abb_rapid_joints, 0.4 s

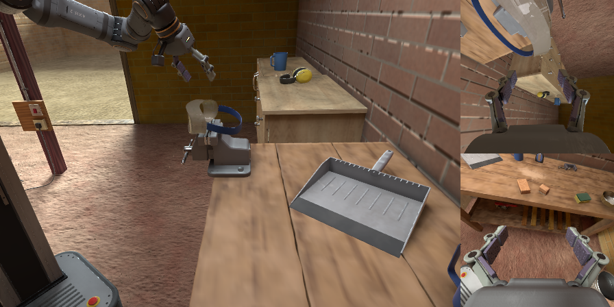R joints 12 31 104 59 -62 144, 615 -234 239, 69 48 -54, 63 -77 13, 106. L joints 7 64 116 36 -115 109, 424 505 269, 5 53 -84, -99 -10 -12, 80. Torso joints 758. Camera 1002 -80 435, -56 69 -46, 79 61 -4
T_ROB_R: MoveAbsJ [11.6,31.0,104.4,58.6,-61.8,143.9], vmax, fine, tool0;
T_ROB_R: g_MoveTo 106.0;
T_ROB_L: MoveAbsJ [7.1,64.5,115.8,35.7,-114.7,109.3], vmax, fine, tool0;
T_ROB_L: g_MoveTo 79.6;
Set_torso [757.7];

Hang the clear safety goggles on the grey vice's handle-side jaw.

Stop;
